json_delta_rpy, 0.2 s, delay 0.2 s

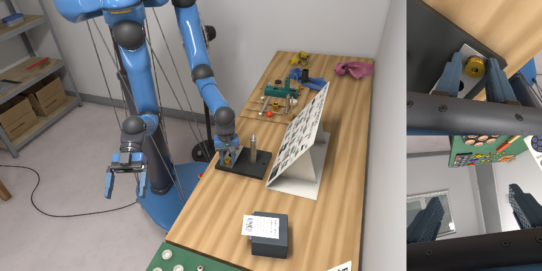R 279 -656 1039, 31 -85 -42, 94 34 0, 94. L 426 -218 828, 0 1 -100, -91 -42 0, 35. Base. Camera 802 -1102 1717, -37 70 -61, 91 40 -10

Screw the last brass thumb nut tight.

{"left": {"grip": 0.00}}
